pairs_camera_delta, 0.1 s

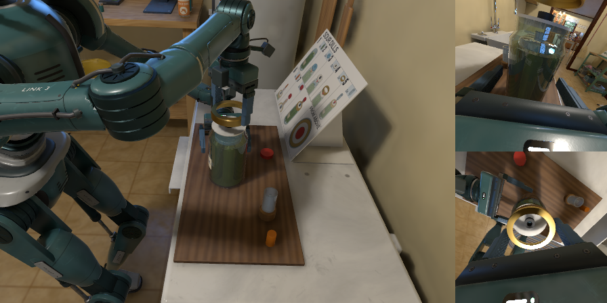R 8 -95 727, -3 78 62, 66 49 -58, 89. L -4 -12 833, 8 70 -71, -100 2 -9, 110. Base. Camera 608, 4 -78 -63

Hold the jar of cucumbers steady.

R: position x=+0 y=+0 z=+0 grip=-9 | L: position x=+3 y=+17 z=-16 rotation rx=+0.1 ry=+0.0 rz=-0.1 | base forward=+0 left=+0 turn_left=+0.0
